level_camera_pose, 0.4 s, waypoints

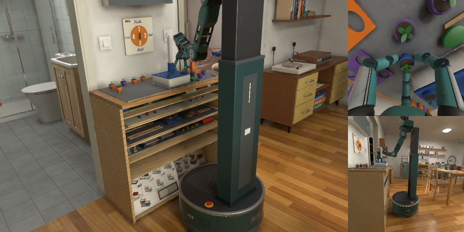R 41 442 1956, -5 99 -11, -40 -12 -91, 45, tips 0 -29 152, 27 15 153, -28 16 152. Base. Camera 1307, -2 37 93, 100 4 0
R510611739495599489460488409045t500500500i500500500m500500500 B500500500

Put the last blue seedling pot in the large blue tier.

R510611739495599489460488409020t500505500i496498500m507496500
